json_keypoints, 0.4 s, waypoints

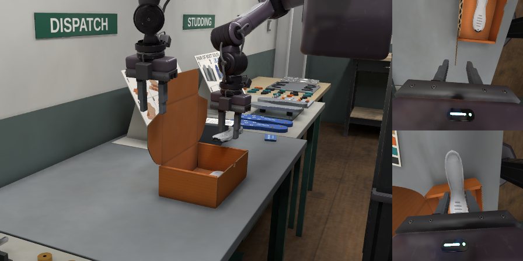R 356 -129 125, 0 0 -100, -99 13 0, 35. L 450 165 247, 0 -11 -99, -100 0 0, 40. Base. Camera -47 1068 477, 38 -89 -27, -92 -40 4
{"right": {"points": [356.8, -129.1, 244.9, 383.8, -132.8, 124.9, 329.0, -125.9, 125.0]}, "left": {"points": [450.1, 177.6, 366.5, 419.6, 164.9, 247.3, 479.8, 164.6, 247.1]}, "base": [0.0, 0.0, 0.000]}

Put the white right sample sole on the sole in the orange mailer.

{"right": {"points": [360.5, -7.4, 230.9, 385.9, -7.3, 110.9, 334.9, -6.6, 110.9]}, "left": {"points": [449.8, 179.0, 366.4, 419.3, 166.2, 247.1, 479.5, 165.9, 247.0]}, "base": [0.1, 0.0, 0.000]}
